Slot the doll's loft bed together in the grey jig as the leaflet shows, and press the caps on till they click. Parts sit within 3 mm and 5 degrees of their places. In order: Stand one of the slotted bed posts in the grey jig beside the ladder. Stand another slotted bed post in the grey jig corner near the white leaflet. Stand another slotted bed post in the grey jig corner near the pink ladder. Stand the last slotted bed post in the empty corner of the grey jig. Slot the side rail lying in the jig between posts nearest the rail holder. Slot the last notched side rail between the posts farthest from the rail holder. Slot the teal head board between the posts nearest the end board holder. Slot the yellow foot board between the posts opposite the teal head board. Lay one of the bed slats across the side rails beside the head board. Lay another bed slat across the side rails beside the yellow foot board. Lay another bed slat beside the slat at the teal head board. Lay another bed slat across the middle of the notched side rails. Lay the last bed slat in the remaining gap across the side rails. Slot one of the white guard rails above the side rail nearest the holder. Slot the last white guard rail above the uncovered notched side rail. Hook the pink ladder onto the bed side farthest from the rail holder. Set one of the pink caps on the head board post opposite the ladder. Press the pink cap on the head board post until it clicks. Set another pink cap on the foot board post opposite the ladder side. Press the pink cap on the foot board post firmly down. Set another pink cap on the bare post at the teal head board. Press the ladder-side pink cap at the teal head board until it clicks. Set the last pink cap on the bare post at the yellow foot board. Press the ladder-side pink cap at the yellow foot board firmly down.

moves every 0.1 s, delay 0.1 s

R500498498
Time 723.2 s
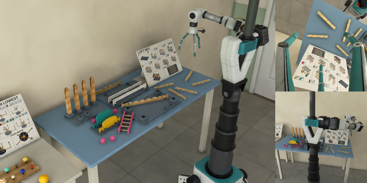C531 R603767836500600500421500438175t500404700i583548700m417548700e681703793

R500497498t500506500i495497500m505497500
R500495498t500512500i490494500m510494500
Rt500512500i490494500m510494500
R500496499t500511500i491495500m509495500
Rt500511500i490495500m510495500
Rt500511500i491495500m509495500
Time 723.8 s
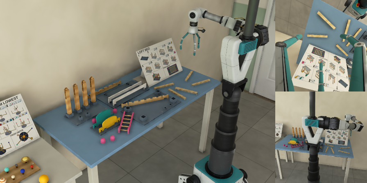C531 R603766836500600500421500438151t500419700i571541700m429541700e681703793

Rt500511500i491495500m509495500
Rt500511500i491494500m509494500
Rt500511500i491494500m509494500
Rt500511500i490494500m510494500
R500498497t500511500i490495500m510495500
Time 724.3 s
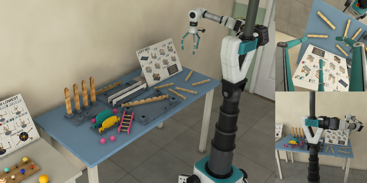C531 R603766837500600500421500438114t500438700i556532700m444532700e681703793

R500497496t500511500i490495500m510495500
Rt500512500i490494500m510494500
Rt500512500i490494500m510494500
Rt500512500i490494500m510494500
Rt500512500i489494500m511494500
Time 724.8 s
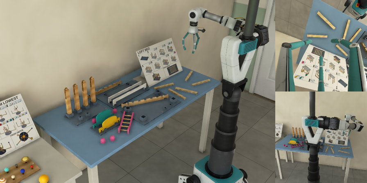C531 R603766836500600500421500438077t500457700i540523700m460523700e681703793

Rt500511500i489494500m511494500
Rt500506500i495497500m505497500
Rt500503500i495497500m505497500
Rt500506498i493496498m507496498
R499498499t500502499i498499499m502499499e499502500
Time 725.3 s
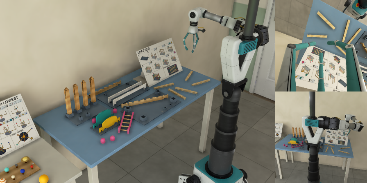C531 R603766836500600500421500438048t500471700i527516700m473516700e681703793

Rt500499500e499504501
R499497498i502501501m498501501e499507501
Re499510502
R500497498e499513502
Re499515503
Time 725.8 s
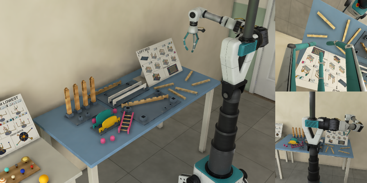C531 R603765836500600500421500438044t500472699i525514699m475514699e681705794

Re498515503
Re498516503
R500498498e498516503
Re498515503
Re498514503
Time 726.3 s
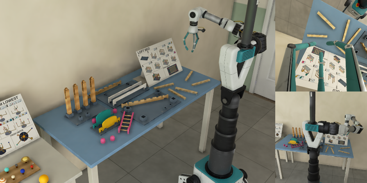C531 R603765836500600500421500438044t500472699i525514700m475514700e680711795

R500499499e498512503
Re499510502
R500500498
hold
R500499498
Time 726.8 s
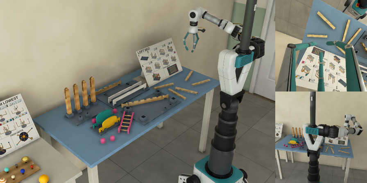C531 R603765836500600500421500438044t500472699i525514700m475514700e680715796

hold
hold
B500501501
B501505503
R499499498 B503512507
B505520511
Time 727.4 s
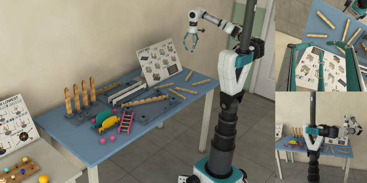C531 R601766836500600500422499438044t500472699i525514700m475514700e678715796

B507526515
B509533518
B510538522
B511544525
B512549529
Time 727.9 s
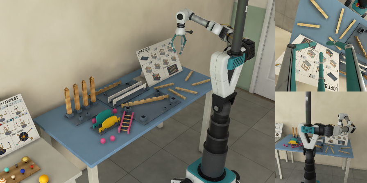C531 R574766825500600500426500433044t500472699i525514700m475514700e656715792

B513554532
B514558534
B515562536
B516565538
B516568540
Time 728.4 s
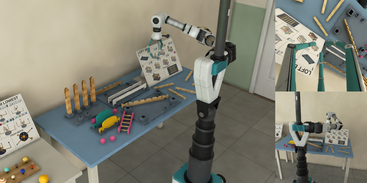C531 R526766802500600500435500424044t500472699i525514700m475514700e613715779

B517570541
B517572541
B517572542
B517572542
B517571542
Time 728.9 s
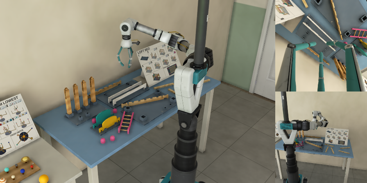C531 R471766765500600500447500415044t500472699i525514700m475514700e562715756

B517570541
B516568539
B515566538
B515563536
B514558534
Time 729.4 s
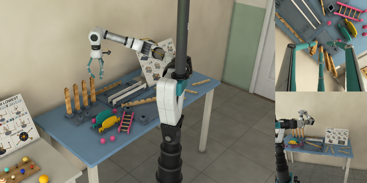C531 R425766722500600500460500408044t500472699i525514700m475514700e516715727

B513553532
B512549529
B511544525
B509538522
B508531519
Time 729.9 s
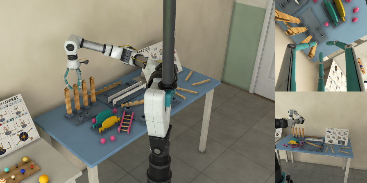C531 R395766687500600500470500404044t500472699i525514700m475514700e484716700

B507525515
B505519511
B503512507
hold
hold
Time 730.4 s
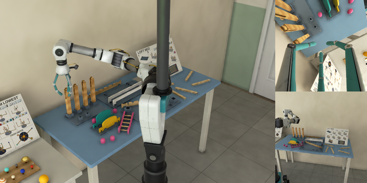C531 R385765671500600500475500403044t500472699i525514700m475514700e471716687

hold
hold
hold
hold
hold
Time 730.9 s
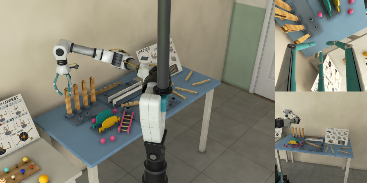C531 R385766672500600500475500403044t500472699i525514700m475514700e470716687

hold
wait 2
R503498503500501500500
R506498509500503500500
R512499521500505500500
R518499532500508500500
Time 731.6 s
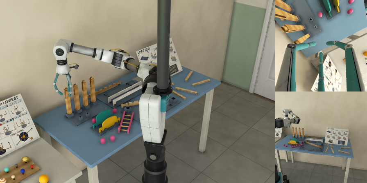C531 R385765673500600500474500404044t500472699i525514700m475514700e471715687

R524499545500511500500
R528498555500513500500
R532498562500515500500
R534498566501516500500
R536499569501517500500
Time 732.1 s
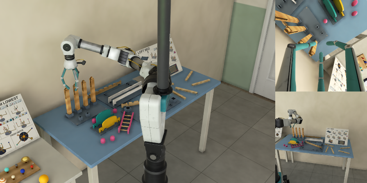C531 R394766692500600499459500409044t500472699i525514700m475514700e481715693

R536498569501517500500
R535498567501517500500
R533498563501516500500
R529500555501514501500
R525502547501512501500
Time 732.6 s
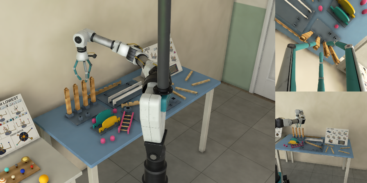C531 R409766720500600500439500421044t500472699i525514700m475514700e494712699

R520504537501509500500
R515505527500507500500
R510504517
R506503510501503500500
hold
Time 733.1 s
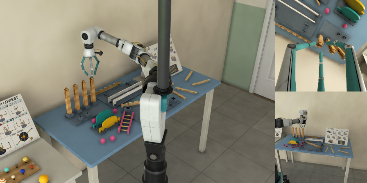C531 R416768736500600499429499430044t500472699i525514700m475514700e498712700

hold
hold
hold
R502501498
R501505498
R501513498
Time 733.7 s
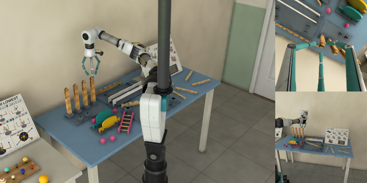C531 R417768737500600501428500431044t500472699i525514700m475514700e498712700

R501520499500499500500
R501529499
R501535499
R501540498
R501543498500499500500
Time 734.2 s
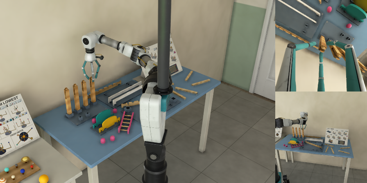C531 R417778737500600500428500430044t500472699i525514700m475514700e499715700

R501543498
R501541499
R501536499500499501500
R501530499
R501523498
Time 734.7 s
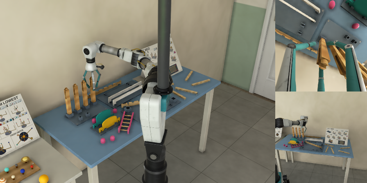C531 R417796737500600500429500429044t500472699i525514700m475514700e499721699

R501517498
R501511498
R501506499
hold
hold
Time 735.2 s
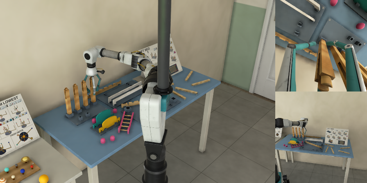C531 R417803737500600500430500429044t500472699i525514700m475514700e499724698

hold
Rt500511500i489494500m511494500
Rt500510501
Rt500510501i491495500m509495500
Rt500508500i494497500m505497500
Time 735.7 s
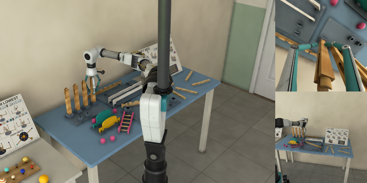C531 R417804737500600500430500429025t500482700i517510700m483509700e499724698

Ri491496499m508496499
Ri488495497m511495497
Rt500503499i486495496m514495496
Rt500505499i484495495m517496495
R501499498t500506498i483496494m519497494
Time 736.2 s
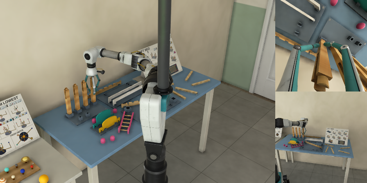C531 R417804737500600500430500429019t500487700i516508701m484507701e499724698

hold
hold
hold
R501495499
R501490499
R501480499
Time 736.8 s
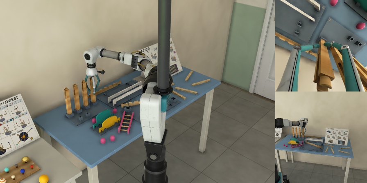C531 R417804737500600500430500429018t500489699i516508700m485509700e499724698

R502470498
R505464497
R511463495
R522468491
R533475487
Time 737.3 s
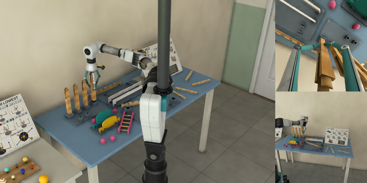C531 R418793737499600500430500429018t500489699i516508700m485509700e501721700

R546483483
R554488480500501499500
R562493477
R565496475
R568497474
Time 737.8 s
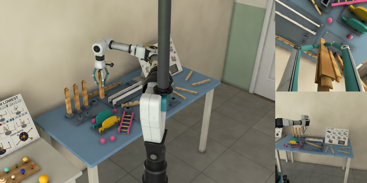C531 R436786731500600501429501430018t500489699i516508700m485509700e522715704

R568498474
R566501475
R563506476499501499500
R555513479e544465486
R548520482e534473487
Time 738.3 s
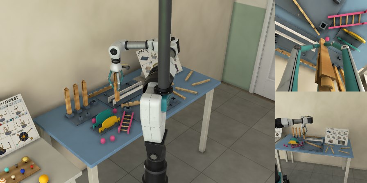C531 R463787721500600502429501430018t500489699i516508700m485509700e549699701

R537521486e524483490
R528518489
R519511492
R512506495
hold
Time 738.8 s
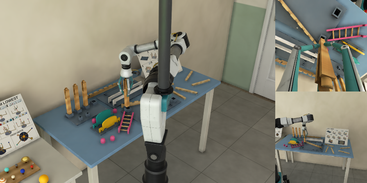C531 R478795716501600501428501430018t500489699i516508700m485509700e560690697

R503500498
hold
hold
hold
R501500499500501501500
R501501499
